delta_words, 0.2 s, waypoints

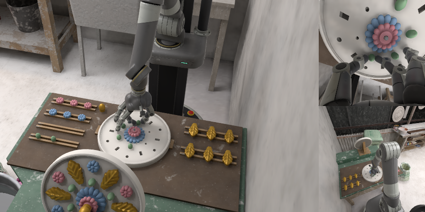R -45 1135 1046, 0 100 0, -98 0 -18, 17, tips 0 -22 176, 30 94 176, 0 19 178, -30 95 176. Camera 1959, 3 70 71, 100 -4 0

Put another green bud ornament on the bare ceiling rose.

R right 0 open 6t500496500i500500500m500503500r500500500
